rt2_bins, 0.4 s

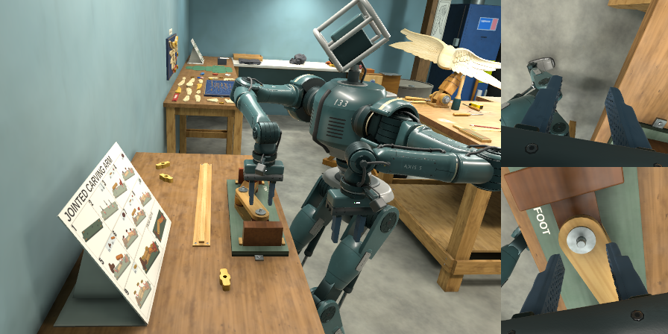R 428 120 117, 0 0 -100, 91 -41 0, 44. L 345 395 134, 0 0 -100, 94 -34 0, 46. Base. Camera 957 973 631, -46 -80 -38, -88 47 6

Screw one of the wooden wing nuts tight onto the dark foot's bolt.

0 108 60 137 129 127 104 152 199 103 107 129 127 132 148 128 128 128
